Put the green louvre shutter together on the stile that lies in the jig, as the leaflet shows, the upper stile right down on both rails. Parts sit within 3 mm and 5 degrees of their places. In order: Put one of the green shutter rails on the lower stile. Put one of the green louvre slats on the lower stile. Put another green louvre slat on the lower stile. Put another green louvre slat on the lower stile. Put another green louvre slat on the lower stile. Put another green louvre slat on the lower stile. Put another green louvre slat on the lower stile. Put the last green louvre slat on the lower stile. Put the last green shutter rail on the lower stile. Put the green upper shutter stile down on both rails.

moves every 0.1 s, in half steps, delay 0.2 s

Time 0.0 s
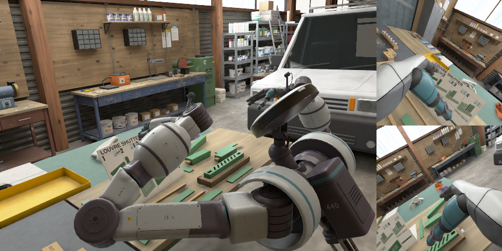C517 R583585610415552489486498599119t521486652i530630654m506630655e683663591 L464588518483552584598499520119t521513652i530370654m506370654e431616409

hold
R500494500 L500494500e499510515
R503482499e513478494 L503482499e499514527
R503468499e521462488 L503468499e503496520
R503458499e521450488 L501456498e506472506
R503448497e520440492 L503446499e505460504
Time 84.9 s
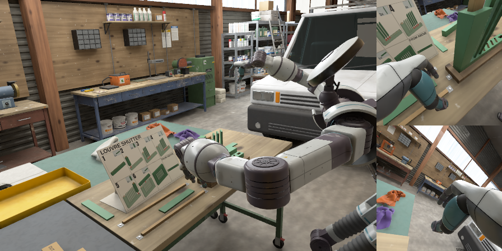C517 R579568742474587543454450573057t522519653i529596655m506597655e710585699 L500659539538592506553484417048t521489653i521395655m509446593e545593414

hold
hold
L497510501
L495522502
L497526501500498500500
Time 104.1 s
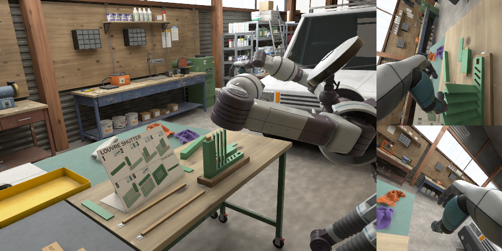C517 R579568743474587543454450573057t522519653i529596655m506597655e710584699 L543603594446584496508501400029t524476633i524408635m509446593e530554464

B507520499
B510527499
B511530500
B511530500
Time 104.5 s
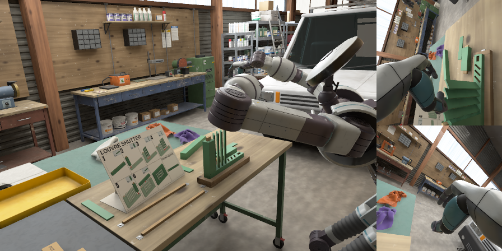C517 R575569737474587542454450574057t522519653i529596655m506597655e705584693 L538603588446584496508501400029t524476633i524408635m509446593e524554458

B510527499
B508522499
B505514500
hold
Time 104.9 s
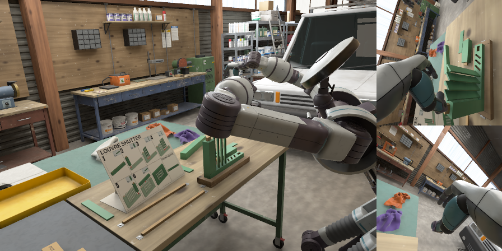C517 R566568727474587543454450574057t522519653i529596655m506597655e697584683 L529603578446584497508501400029t524476633i524408635m509446593e516554448

hold
hold
hold
hold
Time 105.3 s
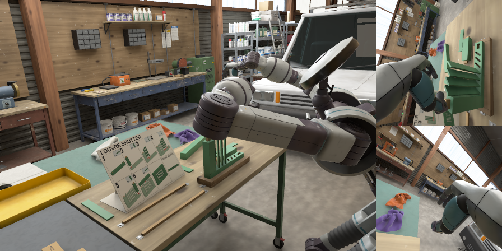C517 R565569726474587543454450574057t522519653i529596655m506597655e696584682 L529603578446584497508501400029t524476633i524408635m509446593e515554447

hold
hold
hold
hold
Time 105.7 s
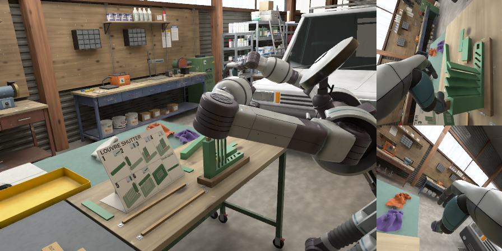C517 R565568726474587543454450574057t522519653i529596655m506597655e696584683 L528603577446584497508501400029t524476633i524408635m509446593e515554447

hold
L489496488501496498500t499502504i499498503
L477492475502490494500t496505510i498495509
L460490456504482489500t496508514i498493513
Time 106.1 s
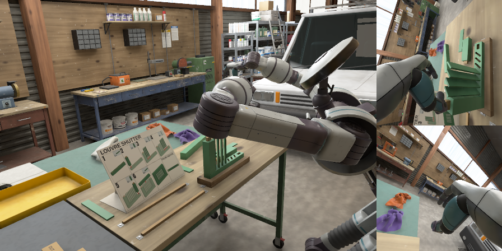C517 R565569726474587543454450574057t522519653i529596655m506597655e696584682 L528603577447584496509501400030t524476634i524407636m509446593e515554446

L445492440505476485500t498508514i498494514e513512433
L436502429506472483500t502507510
L431512425507470481500i500496505
L427524423509470480500
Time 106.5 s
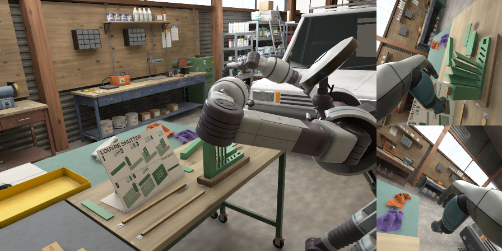C517 R565568726474587543454450574057t522519653i529596655m506597655e696584682 L517602565457590491525503403045t521487651i521398653m509446593e518557433

L425530425510470482500t500501500e523538421
L424534427510468482500e526532426
L423530428510468484500t498501500
L423532430512468485500
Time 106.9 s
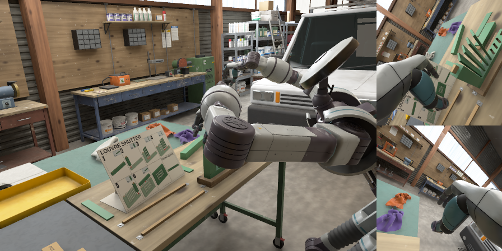C517 R565568726474587543454450574057t522519653i529596655m506597655e696584682 L502608548472596490547505412048t523489653i522395655m509446593e522566416

L422534432514468486500
L418534433515468486500e527534448
L416534437517468489500e527526452
L415534440517468489500
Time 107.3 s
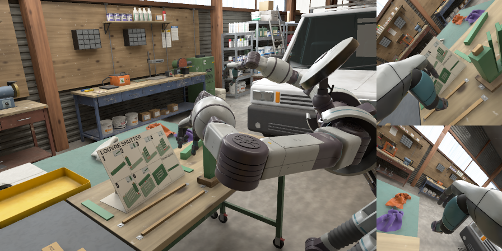C517 R565568726474587543454450574057t522519653i529596655m506597655e696584683 L485615533486599495567506426049t521489653i522395655m509446593e528575403

L414534444516468491500
L412532448518468491500
L412536450519470494500
L408534453519468494500e509518486
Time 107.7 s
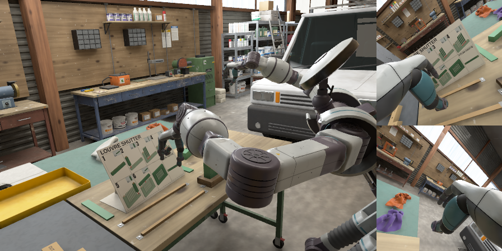C517 R565568726474587543454450574057t522519653i529596655m506597655e696585683 L467623521495600506584508446049t521489653i522395655m509446593e532581396

L407534457520468497500
L408534461520468498500
L405538462520468498500
L403534468522468499500
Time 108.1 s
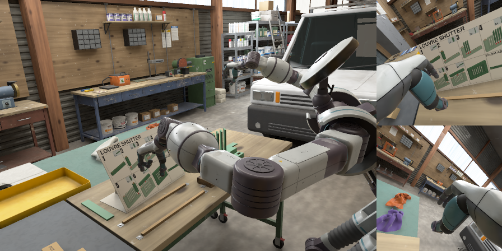C517 R565568726474587543454450574057t522519653i529596655m506597655e696584682 L447630512496598519594510468049t521489653i522395655m509446593e533586394

L402536470521468501500e489520513
L401536474520468503500e488516517
L402534476520468505500e483520524
L404536479520468505500e482526526
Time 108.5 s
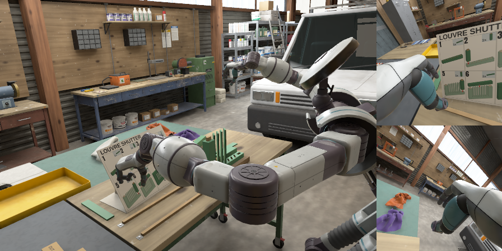C517 R565568726474587543454450574057t522519653i529596655m506597655e696584682 L425638505492594533599511493049t521489653i522395655m509446593e531590397

L407542480519470507500e478534533
L417552483516474508500e480534531
L430558488514478507500e483532530
L450566493511482506500
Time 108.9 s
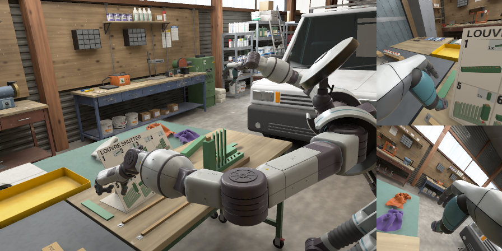C517 R565568726474587543454450574057t522519653i529596655m506597655e696584683 L405646501481588543598513516049t521489653i522395655m509446593e526596403

L469562498506488506500
L487548500
L497528503
L501510504
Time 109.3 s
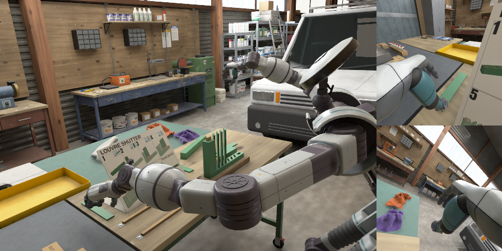C517 R565568726474587543454450574057t522519653i529596655m506597655e696584683 L397659499475586546596515525049t521489653i522395655m509446593e524603407

L501504503
hold
hold
L504510506500498500500
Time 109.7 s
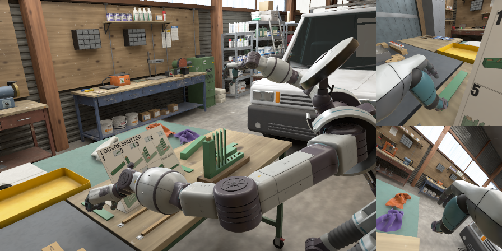C517 R565568726474587543454450574057t522519653i529596655m506597655e696584682 L397661500474585545596515525049t521489653i522395655m509446593e524604408

L509518510
L509522510
L505520504
L502520501e499500502
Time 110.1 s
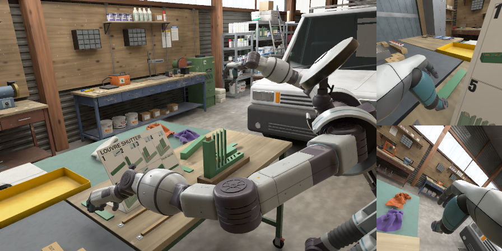C517 R565568726474587543454450574057t522519653i529596655m506597655e696584683 L399664501474585545595515526049t521489653i522395655m509446593e524606408

L498518499
L495510496
L494506492
L486502485
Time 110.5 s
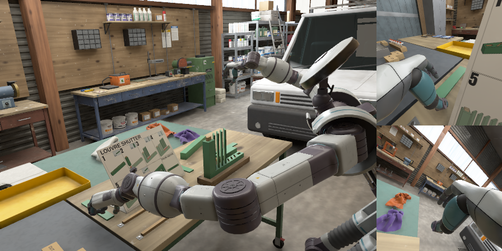C517 R565568726474587543454450574057t522519653i529596655m506597655e696584682 L398667501474585545595515526049t521489653i522395655m509446593e524606409

L481502476
L479502476
L482500479
L489494490
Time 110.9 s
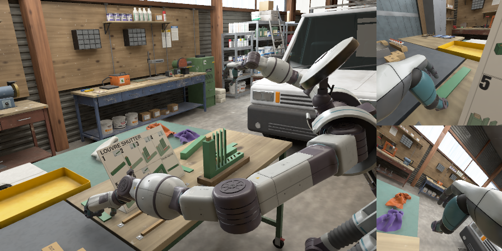C517 R565568726474587543454450574057t522519653i529596655m506597655e696584683 L395667497474585545595515526049t522489653i522395655m509446593e524606409

L497488497500498500500
L504474501502496501500
L508464501503494499500
L511468498506484496500
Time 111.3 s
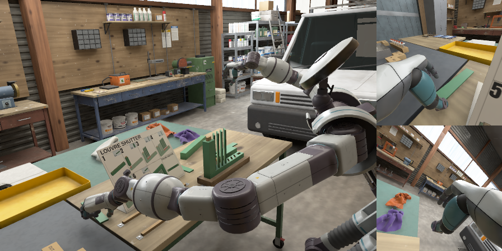C517 R565568726474587543454450574057t522519653i529596655m506597655e696584682 L394665495474585545595515527049t521489653i522395655m509446593e524606408

L517478495510474495500e506494489
L520494492514470496500e506500489
L520504490514468496500
L520514490514466496500
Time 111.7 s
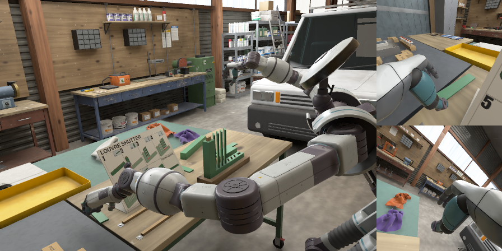C517 R565568726474587543454450574057t522519653i529596655m506597655e696584682 L397660494468582547590510543049t521489653i522395655m509446593e526605406

L518518491514468496500
L515524493511476498500
L510524495506484500500
L505516498502492501500
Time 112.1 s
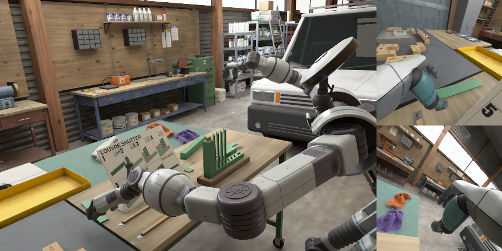C517 R565568726474587543454450574057t522519653i529596655m506597655e696584682 L401663492460578548578502563049t521489653i522395655m509446593e527608405

hold
hold
L499506502t500499499
L499512504501498498500t501495494i500503496
L500520506t502491486i501507490
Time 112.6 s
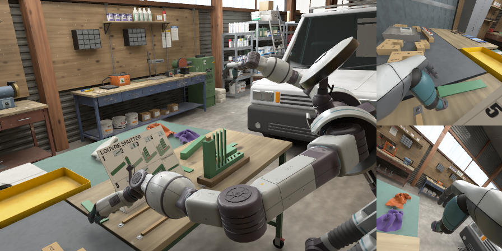C517 R565568726474587543454450574057t522519653i529596655m506597655e696584682 L401665492458578547576502565049t521489653i522395655m509446593e527610405

L499522510500498500500t503489482i502509486
L494522511t501495490i502507487e493502513
L492518510500498500500t500497493i501503492
L493514508t500498497i499499501
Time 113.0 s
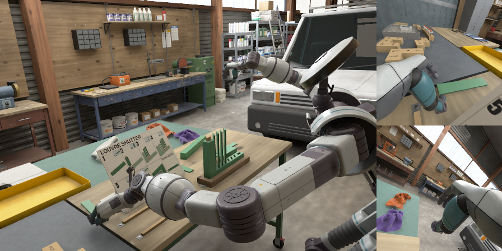C517 R565568726474587543454450574057t522519653i529596655m506597655e696584682 L401669494458578547575501566032t524477637i523405642m509446593e526611408

L493516508t500499498i500501498
L493514508t501500500i501502497
L493510508t500501500
L494508504
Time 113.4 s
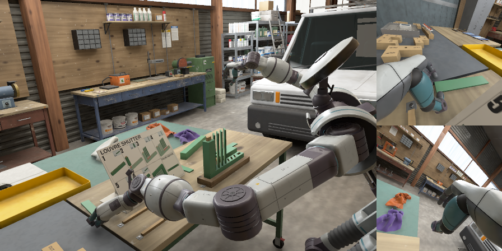C517 R565568726474587543454450574057t522519653i529596655m506597655e696584682 L399673496457578546574501567029t524475633i524407637m509446593e524613411

L497508503
L499506502
L499506502
hold
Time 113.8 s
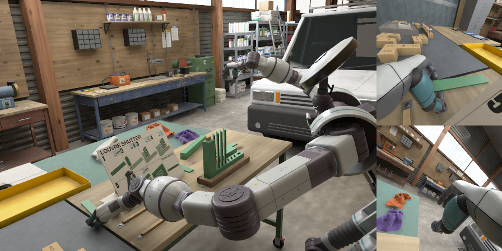C517 R565568726474587543454450574057t522519653i529596655m506597655e696584682 L398674497457578546574501567029t524476633i525408635m509446593e524614412

hold
L499502502t500497500i500504500
L499498502t500496500i500505500
Li501505500
Lt500496500i501505500
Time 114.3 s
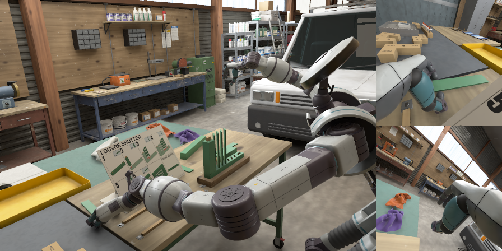C517 R565568726474587543454450574057t522519653i529596655m506597655e696584682 L398674497457578546574501567025t524474633i525411635m509446593e524614412

Lt500496500i501505500
Li500505500
Lt500501500i499500500
Lt500499499i500503499m500500499
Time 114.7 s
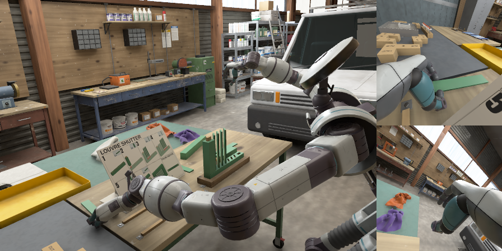C517 R565568726474587543454450574057t522519653i529596655m506597655e696584683 L398674497457578546574501567019t524470634i525417636m509446593e524614412

L500498500498500499500t500495498i501506497m500501496
L501494498t501491497i502509496
L504486495495500496500m500500496
L508478490492500493500t500494498i501508498m500500496
L514466486489500490500t500495498i501507498m500500496
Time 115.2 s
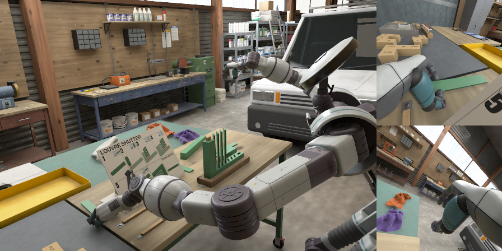C517 R565568726474587543454450574057t522519653i529596655m506597655e696584682 L398673496458579545574501567017t525469633i526417635m509446589e524613412

L517456481484500486500t499496498i500506498m500500496e495462496
L518446479479500482500t500495498i501507497m500500496e490454503
L516438480476500479500t499494498i501508497m500500496e488452511
L511436487473500475500t500493497i502509496m500500496
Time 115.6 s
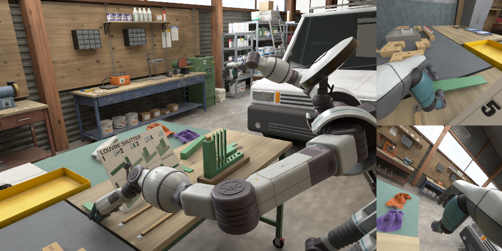C517 R565568726474587543454450574057t522519653i529596655m506597655e696584682 L402664492466587535574502567017t525469634i525417636m509446583e523605411

L507434492473500474500t500492497i502510496m500499497
L505434498473500475500t501490496i502511495
L501432498476500479500t501489496i502512495m500498499
L497426501481500483500e480454544
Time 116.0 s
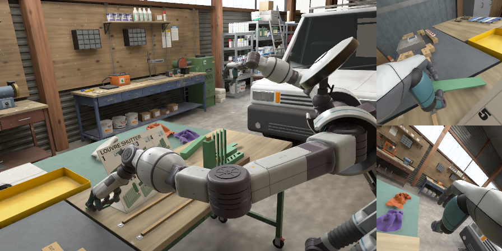C517 R565568726474587543454450574057t522519653i529596655m506597655e696584682 L405651489482597518574502567017t524469634i526417636m509445579e519597417

L497422503484500486500e483452541
L495420507487500489500e486452540
L495420507489500490500
L494420506490500492500
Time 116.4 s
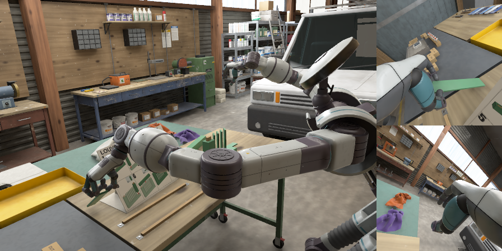C517 R565568726474587543454450574057t522519653i529596655m506597655e696584682 L405635489492600506575502566018t524469634i526417636m509444579e515587426

L495430507490500492500t500491496i501510496
L497448503491500495500t500492496i501509496
L499466504495500496500t500493497i501508497
L497486501t500496498i501506498
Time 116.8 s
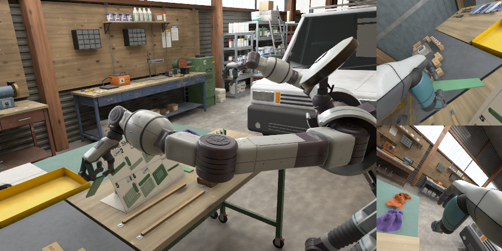C517 R565568726474587543454450574057t522519653i529596655m506597655e696584682 L404620490498600500575502566018t524469634i526417636m509444579e513580433

hold
L500500500
hold
L500498500t500495497i500507497
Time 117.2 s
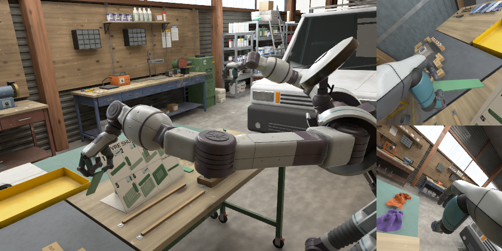C517 R565568726474587543454450574057t522519653i529596655m506597655e696584682 L404618490499600499575502566018t524469634i526417636m509444579e513579435

L502486501i501508497
L503472503500502500500t500494497
L504448508500504500500e501470504
L507426511498504499500e502460513
